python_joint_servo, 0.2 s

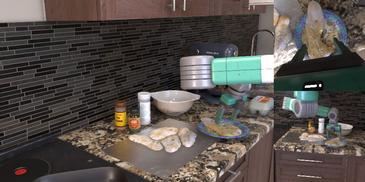R joints -36 88 103 133 -61 -80 95, 368 -180 61, 30 -8 -95, -26 -97 0, 90. Torso joints 271. Base. Camera -110 920 502, 64 -72 -26, -75 -66 -2
arm.servo_j([-0.629, 1.528, 1.803, 2.313, -1.060, -1.396, 1.654])
arm.gripper.move(0.090)
torso.move(0.271)
base.move(0.000, 0.000, 0.000)

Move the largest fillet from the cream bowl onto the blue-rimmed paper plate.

arm.servo_j([-0.637, 1.570, 1.729, 2.343, -1.102, -1.424, 1.649])
arm.gripper.move(0.092)
